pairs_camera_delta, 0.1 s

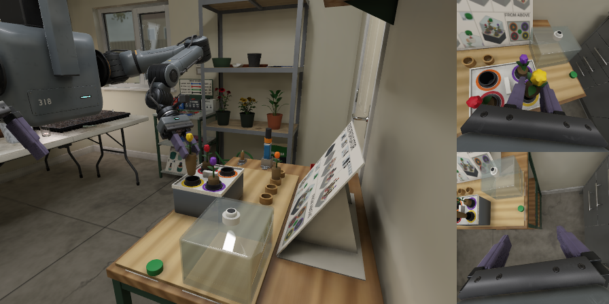R -350 22 408, 49 82 30, -22 45 -87, 94. L -114 0 752, 51 81 -29, -71 21 -68, 32. Base. Camera 436, 0 -95 -32

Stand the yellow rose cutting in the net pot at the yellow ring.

R: position x=+0 y=+0 z=+0 | L: position x=+1 y=+8 z=+2 rotation rx=+0.2 ry=+0.0 rz=+0.0 grip=-11 | base forward=+0 left=+0 turn_left=+0.0
